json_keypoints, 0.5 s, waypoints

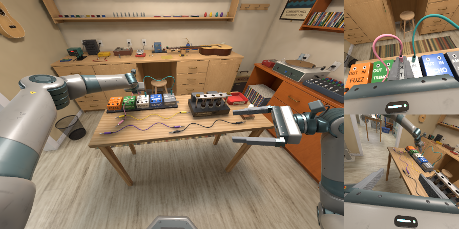R 461 -249 239, 35 84 -42, 94 -32 13, 128. L 923 278 106, 70 11 -70, 15 -99 0, 12. Camera 139 1 577, 75 2 -67, 2 -100 0
{"right": {"points": [419.2, -349.8, 289.4, 391.3, -225.5, 229.2, 530.1, -272.9, 248.7]}, "left": {"points": [838.5, 265.3, 190.9, 925.3, 262.2, 106.5, 920.3, 294.2, 106.4]}}

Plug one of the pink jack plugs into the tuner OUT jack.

{"right": {"points": [418.4, -349.9, 289.7, 390.5, -225.6, 229.4, 529.3, -273.0, 249.1]}, "left": {"points": [837.4, 264.8, 160.5, 923.5, 268.3, 76.3, 920.4, 288.0, 76.4]}}
